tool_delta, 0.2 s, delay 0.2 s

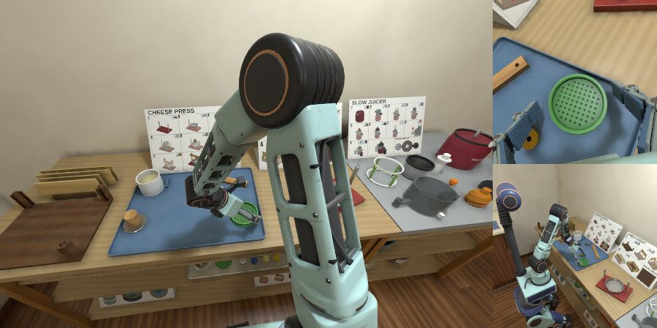R -8 590 452, 40 82 42, 73 0 -68, 124. Base. Head -7 40. Camera 632, 0 64 77, 100 0 0

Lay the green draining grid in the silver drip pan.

R496500510500500500500
